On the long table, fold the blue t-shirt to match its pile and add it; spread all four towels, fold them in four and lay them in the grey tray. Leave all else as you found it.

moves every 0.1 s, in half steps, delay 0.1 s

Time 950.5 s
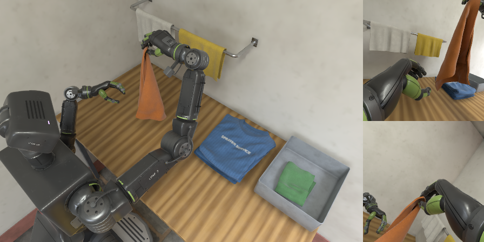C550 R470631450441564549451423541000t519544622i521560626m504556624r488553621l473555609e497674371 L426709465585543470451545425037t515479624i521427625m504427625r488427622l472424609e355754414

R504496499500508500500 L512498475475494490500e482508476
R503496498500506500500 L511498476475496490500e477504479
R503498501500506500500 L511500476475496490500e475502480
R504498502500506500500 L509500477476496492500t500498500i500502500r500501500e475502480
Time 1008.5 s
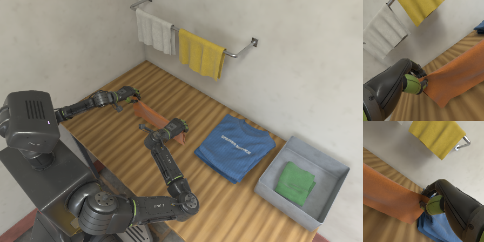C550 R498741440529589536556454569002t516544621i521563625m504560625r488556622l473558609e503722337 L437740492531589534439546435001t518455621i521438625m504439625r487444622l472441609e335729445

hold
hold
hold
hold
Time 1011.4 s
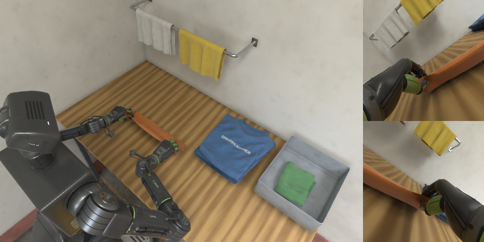C550 R486766426540578549549437560002t516544621i521563626m504560625r488556622l473558609e494737322 L425764478543578546447563443001t519455621i521438625m504439625r487444622l472441609e320743416

R484522479502500496500 L483520478505500497500
R485518481504500495500 L484516482504500495500
R485516481505500497500 L485514481502500496500
R486512483 L486512483503500498500
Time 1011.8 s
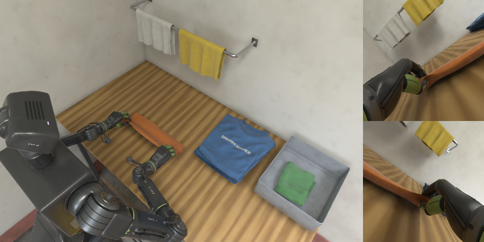C550 R482769422542576551547434559002t516544621i521563626m504560625r488556622l473558609e492740319 L422768475545575548449566445001t519455621i521438625m504439625r487444622l472441609e318746406

R487510484503500498500 L488510486503500498500
R493504490 L493508490
R498502494 L497502495
hold
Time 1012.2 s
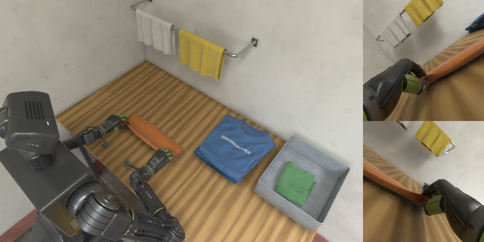C550 R481771420542574552547433558002t516544621i521563626m504560625r488556622l473558609e491741317 L420770472546574549449567446001t519455621i521438625m504439625r487444622l472441609e318747401

hold
R500498500
hold
R500498500
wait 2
R502498499t500508497i500489497m500496498 Lt498493498i500510497r500499500
Rt499500500i500493498m500498499r500503500l499503500 Lt498501501i500506499m500502500r500497500l500498500
R500496500t499489502i500499499m500502500r500507500l500507500 Lt497512503i500500499m500498500r500493500l500494500
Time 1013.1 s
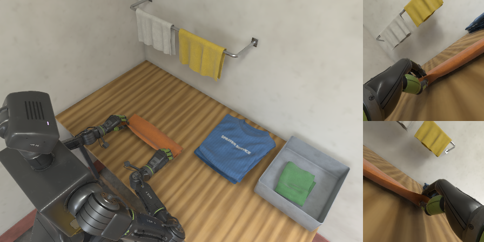C550 R481771420542574552547433558003t516543622i521563626m504561625r488557622l472559609e491741317 L420770472546574549449567446003t518457622i521438626m504439625r487442622l472441609e318747402

R499496498t499486503i500501500m500503500r500508500l500507500 L499496498t497515503i500498500m500497500r500493500l500493500
R499496498t499483502i500505500m500506500r500508500l500508500 Lt497516502i500495500m501494500r500492500l500492500
R498496497t499490501 L499496498m500496500
R498494497t500493500i500505500m500505500r500505500l500506500 L499494498t499507500i500495500m500495500r500495500l500494500
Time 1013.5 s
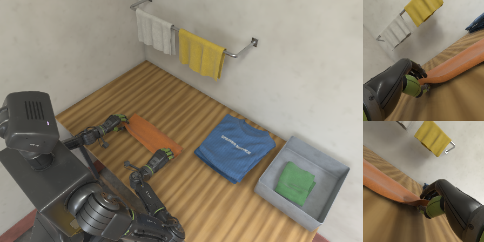C550 R480771420542574552547433558023t515527624i521566625m504566625r488566622l472568609e491741317 L420770472546574549449567446023t515473624i521435625m504434625r487434622l472432609e318747402

R498494497 L498494497t500503500
R497494495498502501500t500496500i500504500m500505500r500505500l500505500 L497492495t500503500i500495500m500495500r500495500l500495500
R493492493i500503500e504496502 L496492493498500501500
R488490486498500501500t500496500i500505500m500505500r500505500l500504500 L490492488t500504500i500496500m500496500r500495500l500496500
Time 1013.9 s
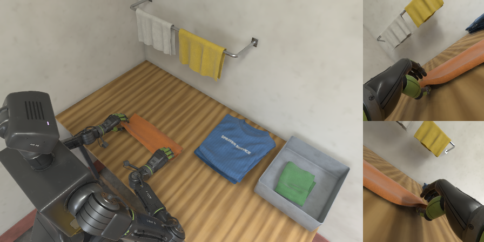C550 R479770419542575551547434558032t515523624i521570625m504571625r487571622l472573609e491740317 L419768472546575549449567445032t515476624i521429625m504429625r487429622l472427609e317746402

R483490478497500502500i500503500m500503500 L483490478498500504500
R478490474496500505500t500497500i500503500m500503500r500503500l500503500 L478488474496500505500t500504500i500497500m500497500r500497500l500497500
R479486475496500505500 L481486474495500503500e469478508
R484484479495500503500t500498500i500502500l500502500 L484484479496500505500i500498500l500498500e474476515
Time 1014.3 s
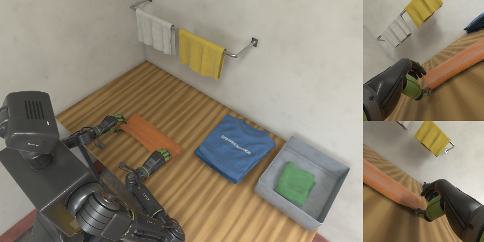C550 R475767414540577549549436560039t515520624i521574625m504574625r487574622l472576609e491741315 L415766467544577547448564444039t514480624i521426625m504426625r487425622l472424609e311742402

R486484483493500504500i500501500r500501500 L486484483494500506500r500499500
R488484486493500507500 L488484486493500507500m500499500
R492484488494500506500 L490484488494500506500
R493484490495500503500 L492484488494500506500
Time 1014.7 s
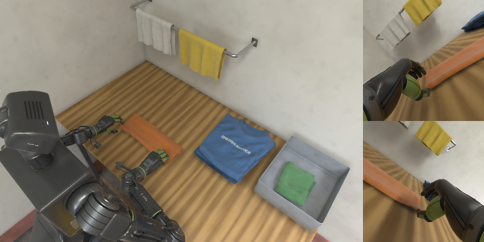C550 R472764411537581545552442563041t515519624i521575625m504575625r487575622l472577609e491740314 L412763463540581543445558441041t514481624i521425625m504425625r487425622l472423609e306737406

R493484490495500503500 L493484490495500503500
R493488493495500503500 L496486493497500502500
R498494497498500501500
hold
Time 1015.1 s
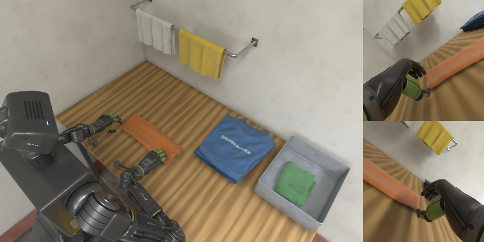C550 R471762410536583543553444564041t515519624i521575625m504575625r487575622l472577609e491740314 L411761462539583541444556439041t514481624i521425625m504425625r487425622l472423609e305735409

hold
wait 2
R501492502497494502500t500499500i500501500m500501500r500501500l500501500 L500492500499502503500
R502484503492486503500t500498500i500502500m500502500r500502500l500502500 L499484503496504505500
R502478506492484503500 L499480506496506505500
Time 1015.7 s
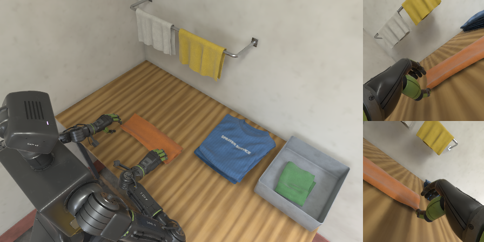C550 R471761410533584542550446568042t515518624i521576625m504576625r487576622l472578609e493738314 L411759462538584539442555440041t514481624i521425625m504425625r487425622l472423609e304733412

R501478509491482504500t500498500i500502500m500502500r500502500l500502500 L500480507496508505500
R502478511491480504500e533468507 L498478508496508505500
R502478511489480505500t500498500i500502500m500502500r500502500l500502500e534464509 L498476508494508506500
R502476513489478505500 L499476510494508506500
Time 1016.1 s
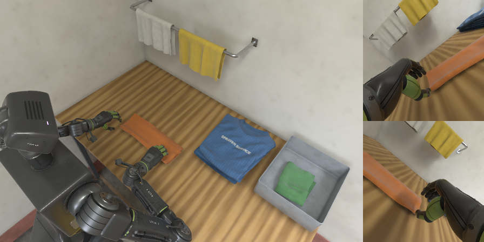C550 R471757413524589540542454578046t515516624i521578625m504578625r487578622l472580609e499732315 L411755464537587534436550441041t514481624i521425625m504425625r487424622l472423609e302725421

R501474516487476506500t500497500i500502500m500502500r500502500l500502500 L499476513494508506500
R500474519486474504500 L497474517495508508500
R500474522486472504500t500497500i500503500m500502500r500503500l500502500 L498474518494510509500
R501474523484470505500i500502500m500502500r500502500 L499476520493512507500
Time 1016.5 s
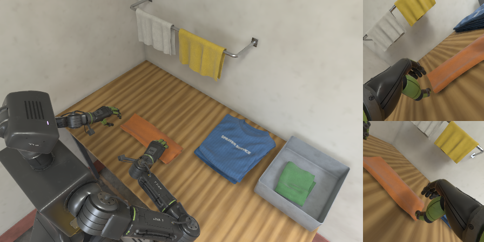C550 R471752416515592535529462588051t515514624i521579625m504580625r487580622l472582609e506723319 L410751467534589529431545443041t514481624i521425625m504425625r487424622l472423609e301713432

R499474524483470507500t500497500i500503500m500503500r500503500l500503500 L498478523493512507500
R499472527484468505500 L498480523494514509500
R497474528485468503500t501496500i500504500m500504500r500504500l501503500 L498482525494516509500
R496474531484468501500l501503500 L497482528495518508500
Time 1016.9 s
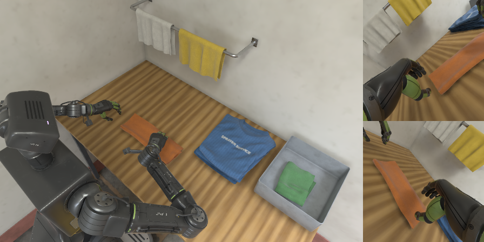C550 R471746423503597524506476597057t515511624i521583625m504583625r487583622l472586609e512712325 L410747473530593520421536450041t514481624i521425625m504425625r487424622l472422609e301699440

R493476533484468498500t500496500i500504500m500504500r500504500l500504500 L497482528497520507500
R492478536486468497500 L496484531497522507500
R492480536489470498500t500496500i500503500m500504500r500503500l500502499 L496484534497520507500
R492482536489474498500 L497486533498518504500
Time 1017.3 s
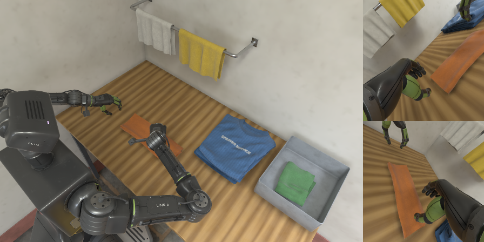C550 R470743430500599515485485598064t515507624i521587625m504587625r487587622l472589609e513703336 L409745479528595514414531460041t514481624i521425625m504425625r487424622l472422609e303691444

R494482535489474498500t500497500i500503500m500503500r500503500l500504499 L500488529498518504500
R493484533489476498500 L500490529498518504500
R492486532492478498500t500497500i500503500m500502500r500503500l499505498e488472548 L500490526498516504500
R493488529492480498500e487480542 L499494524499514506500
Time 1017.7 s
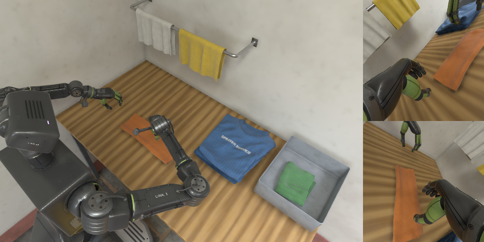C550 R468740438499600506467494594071t515504624i521590625m504590625r487590622l473590609e511697346 L409743487526596509408527471041t514481624i521425625m504425625r487424622l472422609e306694446

R494486528493482497500t500497500i500502500m500502500r500502500l500504499e484486541 L499494524501514504500
R496488527494484499500m500502500e483486540 L499494524499512503500
R495490522494484499500i500501500r500501500e482488538 L500494519499510503500
R497494514 L500494512499508503500
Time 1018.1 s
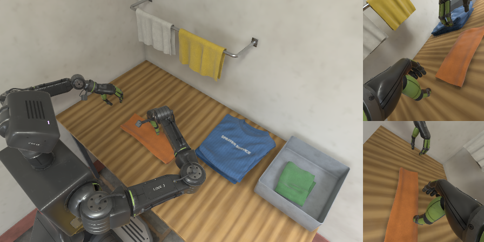C550 R467737445500600500453500588076t515501624i521592626m504592625r487592622l473594607e508694355 L408742493524597505405524481041t514481624i521425625m504425625r487424622l472422609e310699448

hold
R499498496500500500500 L499498496
hold
R499498498i500501500r500501500
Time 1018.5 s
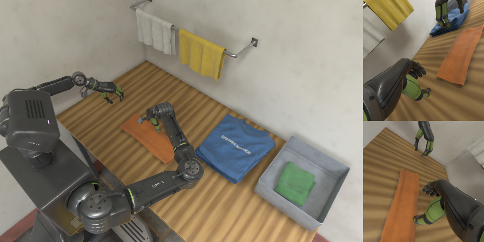C550 R467737446500600500452500588076t515501624i521592626m504592625r487592622l473594607e507694356 L408742493523597504404523482041t514481624i521425625m504425625r487424622l472422609e311700448

R494508506500496500500
R486518512500492500500m500501500l500501500
R481526515500490500500
R480528518500488500500t500499500i500501500m500501500r500501500
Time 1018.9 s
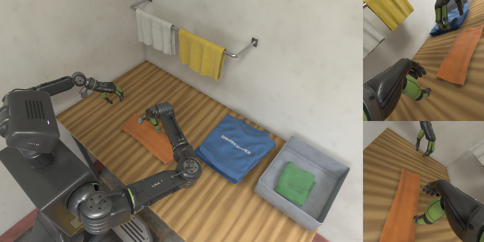C550 R464740448500600500448500586077t515501624i521593626m504593625r487593622l472595607e505696359 L408742493523597504404523482041t514481624i521425625m504425625r487424622l472422609e311700448

R480534518500486500500m500501500
R479540519502484499500t500498500i500502500m500501500r500502500l500502499
R480544518502482499500i500501500m500501500
R482546516500480500500i500502500m500502500
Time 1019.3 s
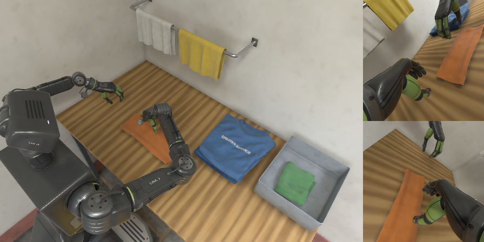C550 R459750453500600500437500578080t515499624i521594626m504594625r487595622l473594607e499701364 L408742493523597504404523482041t514481624i521425625m504425625r487424622l472422609e311700448

R484550513500482500500i500501500
R486552512500482500500
R491550508502486499500
R492546503502492499500
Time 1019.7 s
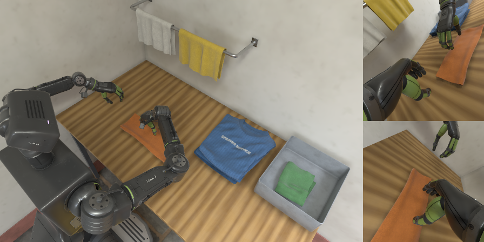C550 R457760456500600499428501570082t515499624i521595626m504595625r487595622l473594607e492707369 L408742493523597504404523482041t514481624i521425625m504425625r487424622l472422609e311700448

R496542501502496499500
R498538501500496500500
R500534500501496502500
R499528498
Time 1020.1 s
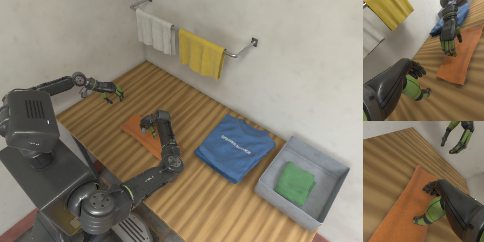C550 R456769457500600499425501567082t515499624i521595626m504595625r487595622l473594607e488711370 L408742493523597504404523482041t514481624i521425625m504425625r487424622l472422609e311700448

R501516497500498500500
hold
hold
hold
